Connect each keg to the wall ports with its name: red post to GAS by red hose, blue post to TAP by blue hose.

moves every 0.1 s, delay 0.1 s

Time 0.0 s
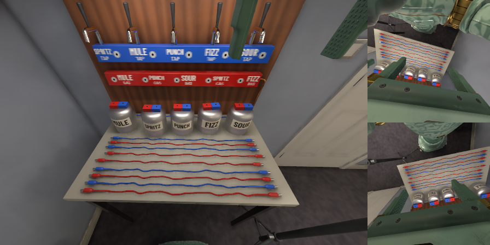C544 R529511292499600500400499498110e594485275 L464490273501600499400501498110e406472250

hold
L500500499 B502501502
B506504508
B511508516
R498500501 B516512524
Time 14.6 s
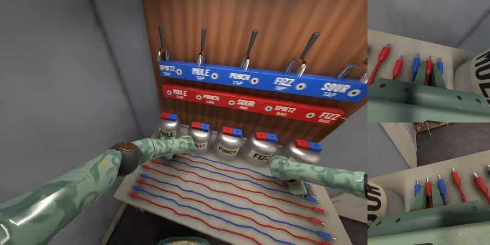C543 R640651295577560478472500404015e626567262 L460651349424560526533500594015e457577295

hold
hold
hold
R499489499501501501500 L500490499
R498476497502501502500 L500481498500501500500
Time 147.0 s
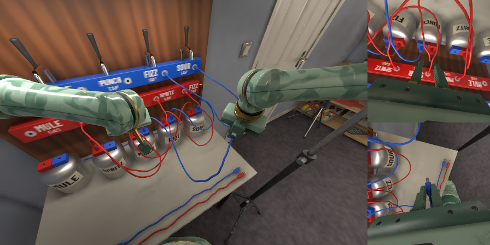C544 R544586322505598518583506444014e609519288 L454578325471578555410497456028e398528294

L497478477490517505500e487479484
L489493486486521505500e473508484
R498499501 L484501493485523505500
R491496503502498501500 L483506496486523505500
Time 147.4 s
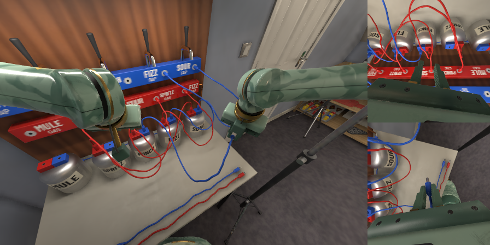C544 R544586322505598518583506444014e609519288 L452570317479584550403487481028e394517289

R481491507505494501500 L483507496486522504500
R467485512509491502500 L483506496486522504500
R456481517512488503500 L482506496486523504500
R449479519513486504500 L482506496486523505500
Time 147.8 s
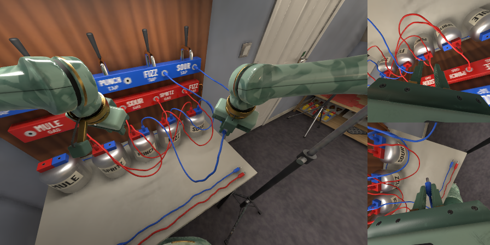C544 R533581326501596527587513453014e604517291 L445572315488592537403481517028e383527281

R446477520514485504500 L482506496486523505500
R444476521515484505500 L482506495486523504500
R444475521515484505500e468496513 L482506495486523504500
R443475520515484505500e468498512 L481505495487523505500
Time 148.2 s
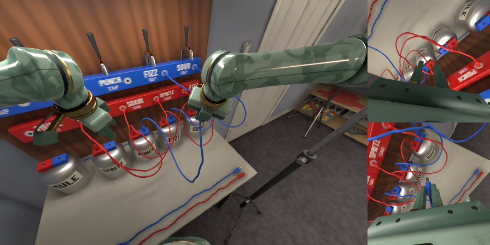C544 R511572334488589544594524477014e591515298 L438575313493598520416483551028e377532275

R443474520515484505500 L480505495487523505500
R443475519515484505500 L475508492487523506500
R443474520515484504500 L469511489487522508500
R443474519515485504500 L460515485489521512500e489510484
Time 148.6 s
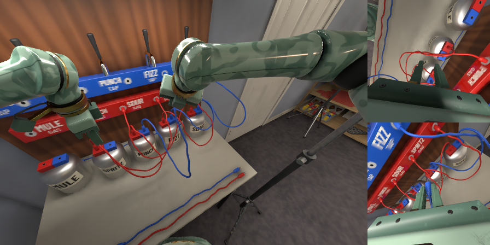C544 R487562342472578556595532504014e577516303 L428578311490599504439490579028e374535272

R444474519515485505500 L452518482491521514500
R443478520514484505500 L446521478494519516500
R444483523513485505500 L443522476496517517500
R451495526511487505500 L442524475498515518500
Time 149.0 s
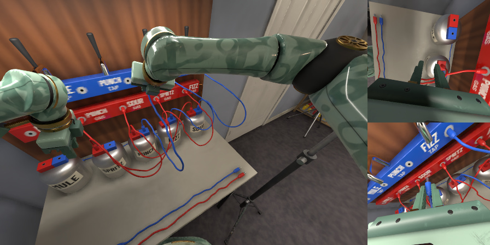C544 R463553351455565562589534530014e563519306 L408586303471596498466491594028e368539262

R459507528508490504500 L442524475499515518500
R472513524505493503500 L443523475499515517500
R483512517502496502500 L443523476499514517500
R493507510501498501500 L443522476499514518500
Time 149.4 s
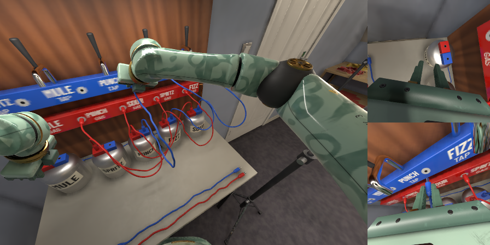C544 R448556361444557561583534544014e550528307 L384596292449586504490489599028e362542242

R498503504 L443522476499515518500
L444522476499515517500
L444522477499516517500
L448525479500517518500
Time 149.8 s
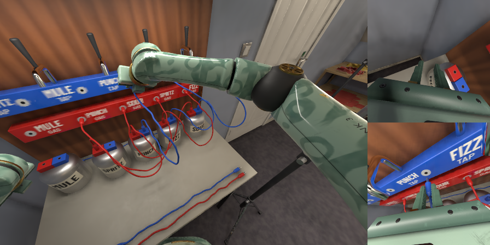C544 R447557363443556560582534545014e547530307 L360606282431571514513493599028e361536222

L455529481501518518493
L471535488502518517500
L490539496503518515500
L503534501504516511500
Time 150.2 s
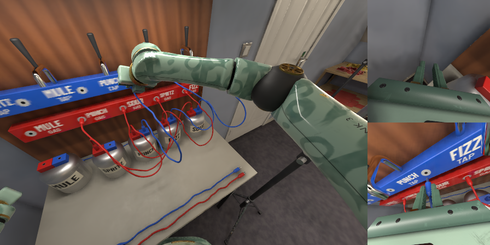C543 R447557363444556560582534545014e548530307 L343618276421552533538499592021e362533218

L508524503503511507500
L507513502502506503500
L504507501501503501500
hold
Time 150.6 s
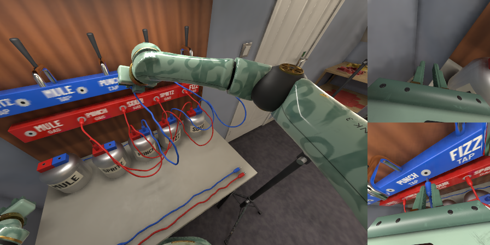C544 R447557363444556560582534545014e547530307 L345627277423544546551500586021e361541226

hold
L501500500500500500500
hold
hold
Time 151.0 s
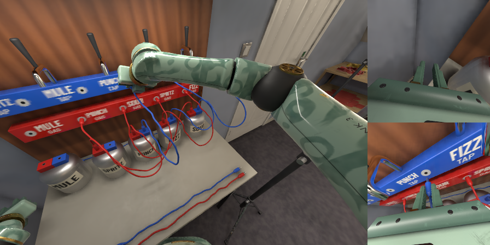C544 R447557363444556560582534545014e548530307 L346628277423544546551500586021e361542226

R497499503
R494499507
R493500509
R494500509
